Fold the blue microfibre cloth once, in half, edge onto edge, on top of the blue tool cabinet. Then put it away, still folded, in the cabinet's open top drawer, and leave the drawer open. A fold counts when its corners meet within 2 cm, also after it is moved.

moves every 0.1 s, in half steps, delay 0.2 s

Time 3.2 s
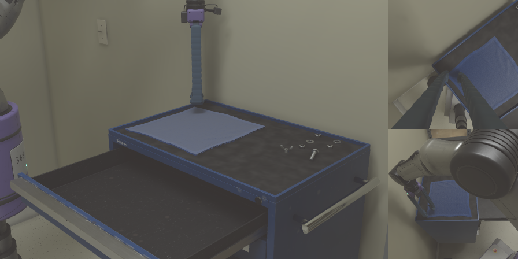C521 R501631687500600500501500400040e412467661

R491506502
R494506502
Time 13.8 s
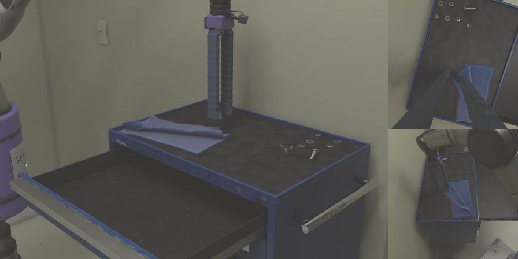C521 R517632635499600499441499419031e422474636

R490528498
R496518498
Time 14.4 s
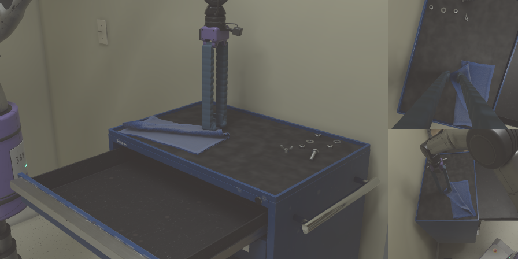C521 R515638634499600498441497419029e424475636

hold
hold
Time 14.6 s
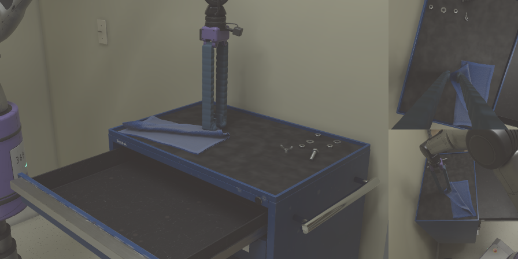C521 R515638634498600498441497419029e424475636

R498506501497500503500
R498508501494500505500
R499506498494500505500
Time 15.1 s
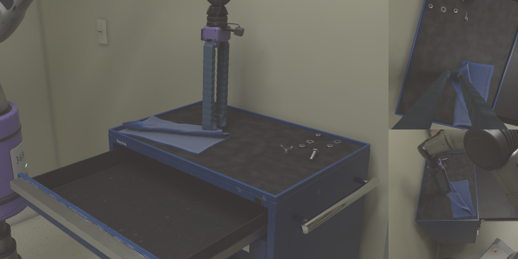C521 R515638634496600494441493419028e426477638

R492506494498500501494
R492506494
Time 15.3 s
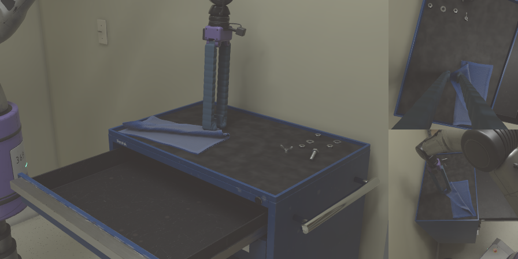C521 R515638634495600493441492419025e426477638

R493506495498500501494
R492506491497500503500
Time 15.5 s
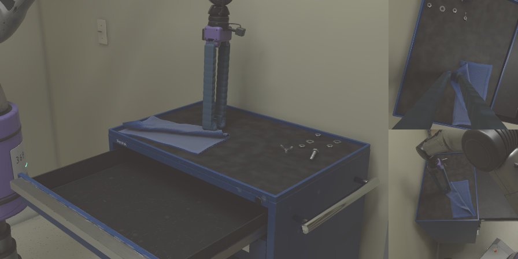C521 R514638633495600493441491420019e426477638

R493504492497500503493
R495504497498500501493
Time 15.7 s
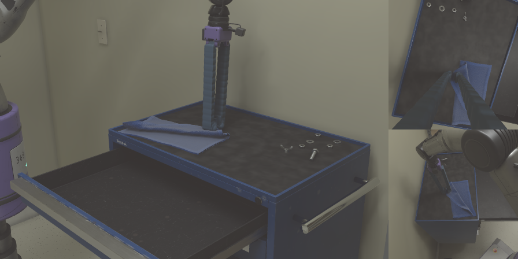C521 R514638633494600492441490420013e426478638

hold
hold
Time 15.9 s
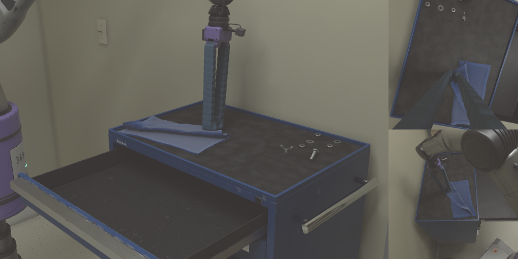C521 R513638632493599491441489420003e426478639

R496494498502494499500
R496482495506488498500
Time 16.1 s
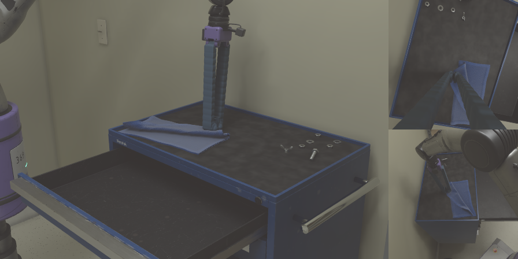C521 R513638632494599491441489420003e426478639

R495464491510482494500
R494448487513474491500
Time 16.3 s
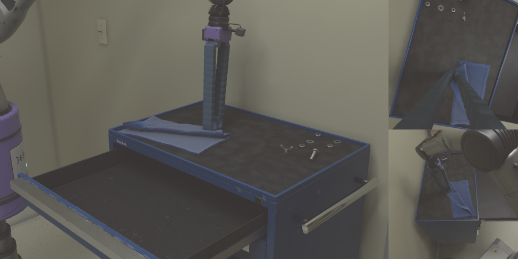C521 R513638632494599491444490418003e425476638

R490438479512470492500
R488440471507468496500
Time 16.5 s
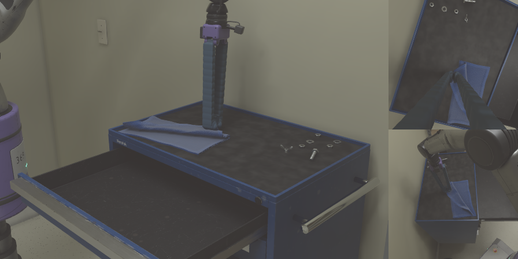C521 R513634631497600495450495414003e420472635

R487448461503468500500
R484452453501466502500
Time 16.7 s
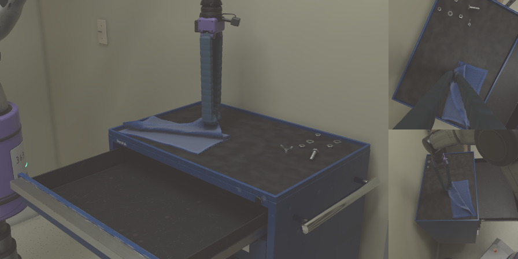C521 R512627628500600499460499408003e415468632

R479460445498466501495
R478470440498466501500
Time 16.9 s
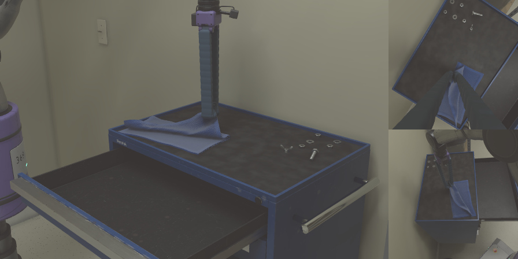C521 R510622624500600500472500404003e413466629

R478484440498466501500
R480496440498466501500
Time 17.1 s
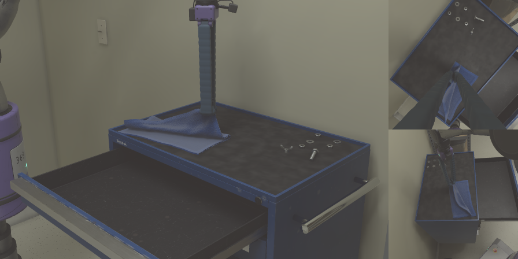C521 R508619617500600500484500401001e410464626

R480512443498466501500
R481526448497466500500
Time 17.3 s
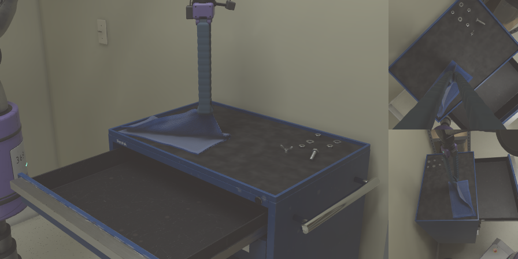C521 R506618611500600501497501400001e409464623

R482542452499466498500
R483550456499468498500
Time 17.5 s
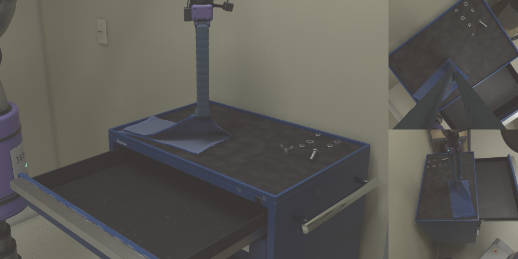C521 R504620605500600501510501400001e409464620

R484552463497478500500
R489546472497490500500
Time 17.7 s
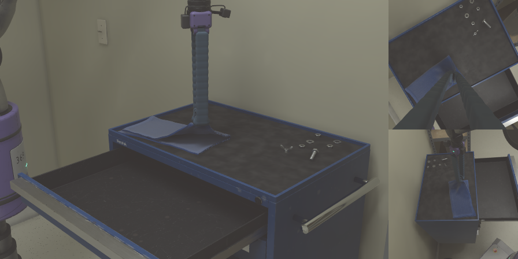C521 R502625600500600501522501402001e410465618

R491532484
R494518490
